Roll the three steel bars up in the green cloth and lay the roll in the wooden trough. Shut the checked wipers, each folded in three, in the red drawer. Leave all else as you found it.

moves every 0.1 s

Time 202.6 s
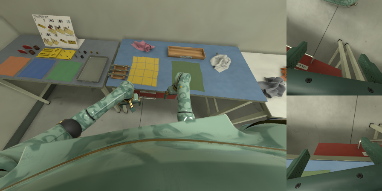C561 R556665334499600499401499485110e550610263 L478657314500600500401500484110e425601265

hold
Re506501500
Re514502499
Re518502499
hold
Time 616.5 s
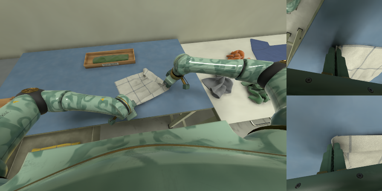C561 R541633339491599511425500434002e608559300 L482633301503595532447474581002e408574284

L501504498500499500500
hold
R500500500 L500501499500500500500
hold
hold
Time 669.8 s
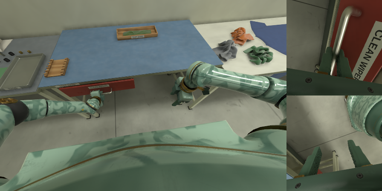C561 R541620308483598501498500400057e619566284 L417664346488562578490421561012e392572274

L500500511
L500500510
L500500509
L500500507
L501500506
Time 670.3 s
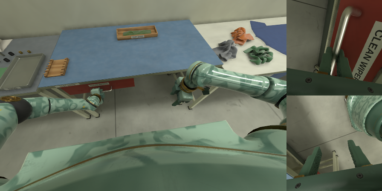C561 R541620308483598501499500400057e619566284 L417664350488562578489421561012e394572275

L501500504
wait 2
L501500504
hold
L501500505
hold
L500500506
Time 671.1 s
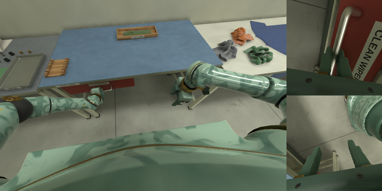C561 R541620308483598501498501400057e619566284 L416664351488562578489421561012e395572276

hold
hold
L501500504500501501510
L501500502500501501513
hold
L500501499500500501511
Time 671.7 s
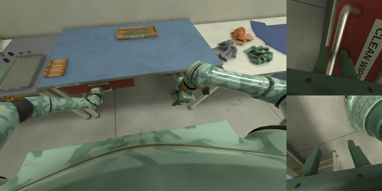C561 R541620308482598501498500400057e619566283 L417664352488562578490421561036e395572276

L500500498
L500499498500500500503
L501497496
L502494492500500500503
L502489487
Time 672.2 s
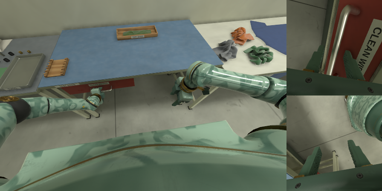C561 R541620308482598501499500400057e619566283 L417662349487562578491421561042e393572275

L502485483e486489494
L502484481e485489493
L503484479500500500508e485491490
L504483477e485491488
L504482476500500500506e485491487
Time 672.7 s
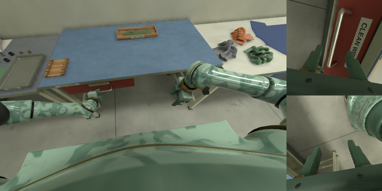C561 R541620308482598501498500400057e619566283 L419654339487562578491421561050e385566270

L503480472e483491485
L503478469500500500506e483491482
L503477467e483491481
L503477467501500500506e484492480
L503478468e486493480
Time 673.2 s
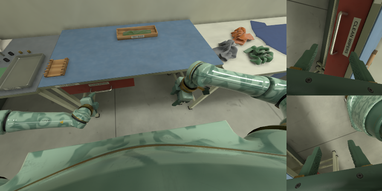C561 R541619308482598501499500400057e619566284 L421641320487562578491421561068e376561260

L503479470500500500506e488493480
L503481473e490494482
L503484477500500500506e492495485
L502489483e495497489
L501493490e496498493
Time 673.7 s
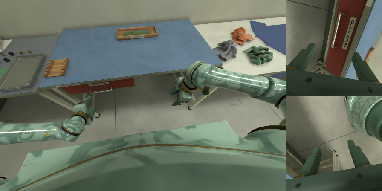C561 R541620308483598501498500400057e619566284 L422632308488562578491421561080e371558251

L500497495e498499497
hold
hold
hold
hold
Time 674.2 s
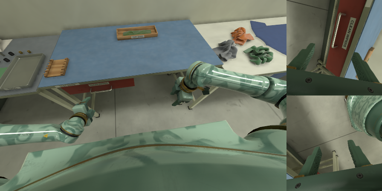C561 R541620308483598501499500400057e619566284 L422632307487562578491421561080e370558250

hold
hold
hold
hold
hold
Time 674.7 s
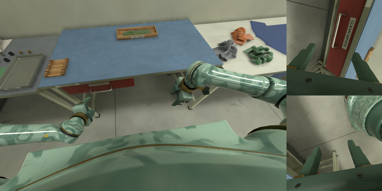C561 R541620308483598501498500400057e619566284 L422632307487562578491421561080e370558250

done
